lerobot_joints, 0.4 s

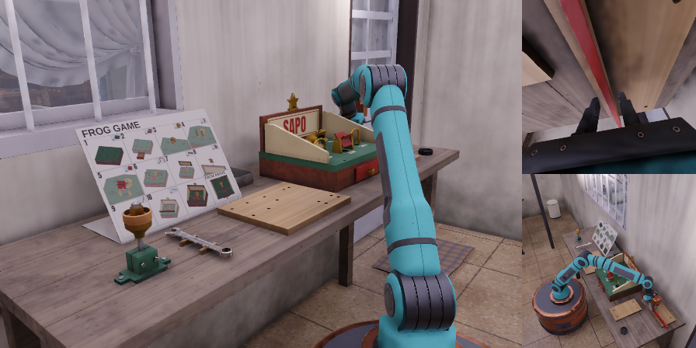R joints -9 34 69 -24 56 52, 1060 78 830, 42 -28 -87, 55 83 0, 34. Base. Camera -898 235 1224, 95 13 -28, 13 -99 -3
{"j1.pos": -8.8, "j2.pos": 33.8, "j3.pos": 69.2, "j4.pos": -24.2, "j5.pos": 56.0, "j6.pos": 52.4, "grip.pos": 31, "forward.pos": 0.0, "left.pos": 0.0, "turn_left.pos": 0.0}

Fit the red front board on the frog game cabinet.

{"j1.pos": -8.6, "j2.pos": 34.4, "j3.pos": 69.3, "j4.pos": -24.4, "j5.pos": 55.2, "j6.pos": 52.5, "grip.pos": 31, "forward.pos": -0.1, "left.pos": 0.1, "turn_left.pos": 0.0}
